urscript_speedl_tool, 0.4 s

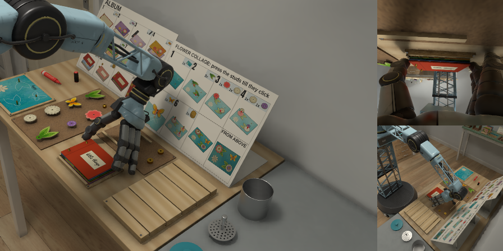R -175 809 964, -49 74 -45, 69 1 -73, 146, tips 0 -86 176, 30 108 170, 0 83 179, -30 95 176. Base. Camera 1666, 6 59 81, 100 -10 0

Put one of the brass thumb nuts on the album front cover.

speedl(in_tool([0.000, 0.000, 0.000, 0.00, 0.00, 0.00]), a=5)
rq_move(0)
set_thumb([0.000, -0.013, -0.001])
set_index([0.000, 0.010, -0.010])
set_middle([0.000, 0.011, -0.003])
set_ring([0.000, 0.025, -0.011])
set_base([0.000, 0.000, 0.000])
